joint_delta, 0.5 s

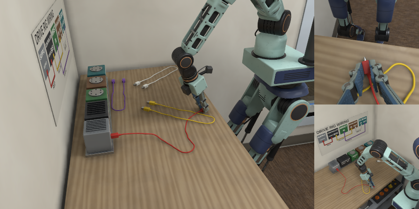R joints -37 47 -22 106 17 55 161, 369 111 24, -39 -17 -90, -40 91 0, 15. Torso joints 383. Base. Camera 736 1088 649, -14 -85 -51, -98 19 -3

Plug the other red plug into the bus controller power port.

R493474490505492520504485 B500500500
